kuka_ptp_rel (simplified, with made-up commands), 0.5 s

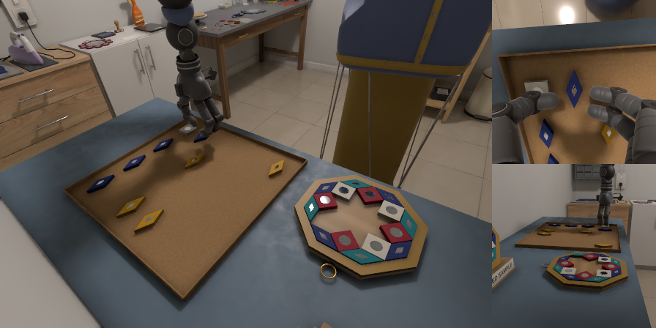R joints 116 71 -128 122 -74 0 67, 574 -476 39, 0 0 -100, 30 95 0, 43, tips 0 -34 159, 15 32 161, -15 32 160. Torso joints 640. Camera 1104 -26 461, -67 -38 -64, -46 89 -5

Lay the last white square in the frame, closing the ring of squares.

PTP_REL {A1 2.18, A2 5.22, A3 -3.19, A4 -2.25, A5 -0.16, A6 -1.32, A7 -12.17}
GRIP(43.3)
SET_torso({t1 -2.8})
